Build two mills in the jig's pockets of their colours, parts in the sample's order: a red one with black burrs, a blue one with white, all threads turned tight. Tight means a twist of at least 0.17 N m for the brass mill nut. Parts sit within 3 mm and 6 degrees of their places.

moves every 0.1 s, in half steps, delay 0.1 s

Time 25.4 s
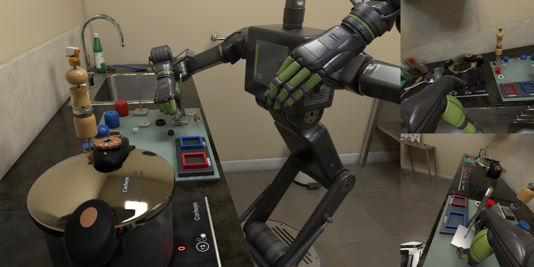C526 R484596481536593495488499401032t515514624i515577626m506545563r490543556l478542551e476583573 L546545390483593533589500545096t515512623i521394624m504394625r487393622l472396602e633550388

R527502444500466500500
R529504445499474502500
R526506450499486502500
R518510471500494500500
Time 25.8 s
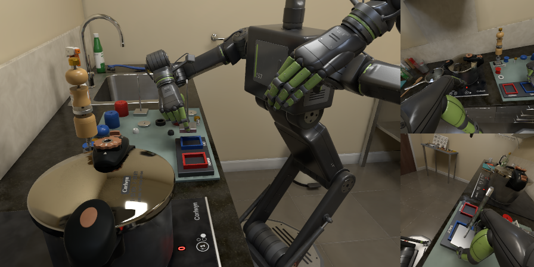C526 R489597470537593503508499400032t516514624i515577626m506545563r490543556l478542551e474584560 L546545390483593533589500545096t515512623i521394624m504394625r487393622l472396602e633550388

R508512489
R503508499
hold
hold
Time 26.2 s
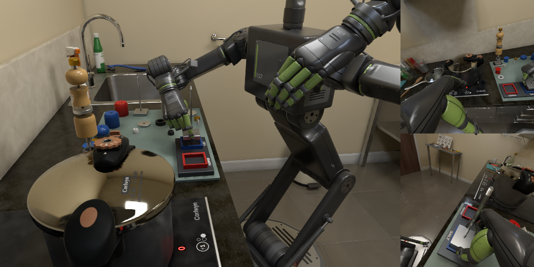C526 R491600465536593504511500401032t516514624i515577626m506545563r490543556l478542551e474585556 L547545390483593533589500545096t515512623i521394624m504394625r487393622l472396602e633550388

hold
Rt502527494
hold
R501496503
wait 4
R501494503
hold
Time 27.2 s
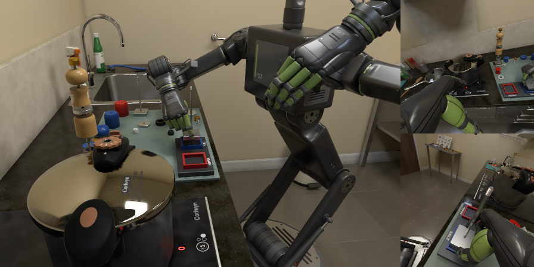C526 R491600465537593504511500401032t516514624i515577626m506545563r490543556l478542551e474586556 L547545390483593533589500545096t515512623i521394624m504394625r487393622l472396602e633550388

hold
hold
R501500503t501527494
R501502503
R499502502
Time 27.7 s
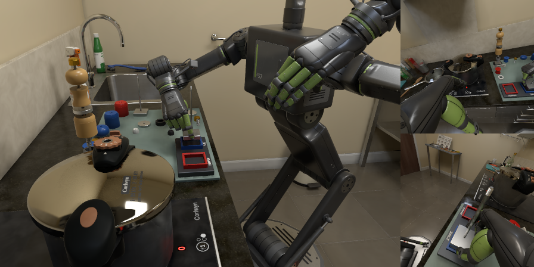C526 R491600465536593504511499401032t516514624i515577626m506545563r490543556l478542551e474586556 L547545390483593533589500545096t515512623i521394624m504394625r487393622l472396602e633550388

R499502502500498500500
R501504503
R501506503500500500500
R501506503
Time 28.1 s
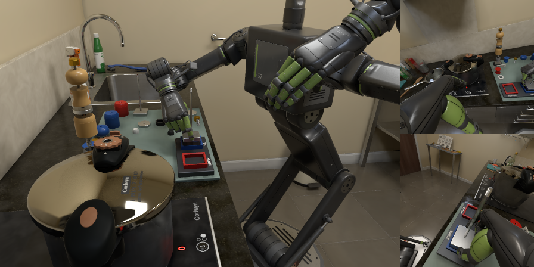C526 R491602465537593504512500401032t515514624i515577626m506545563r490543556l478542551e475586556 L547545390483593533589500545096t515512623i521394624m504394625r487393622l472396602e633550388

R501506503
R501506503
R501506503
hold
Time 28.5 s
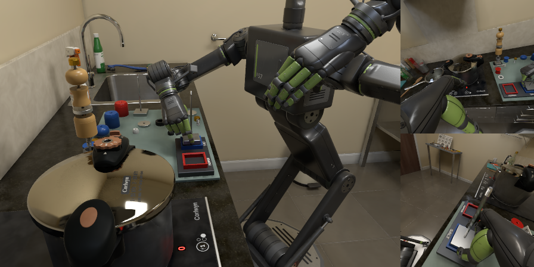C526 R491604465537593504512500401032t515514624i515577626m506545563r490543556l478542551e475587556 L547545390483593533589500545096t515512623i521394624m504394625r487393622l472396602e633550388

hold
hold
R503498504t501514499i501486498
Rt500499500i500499500
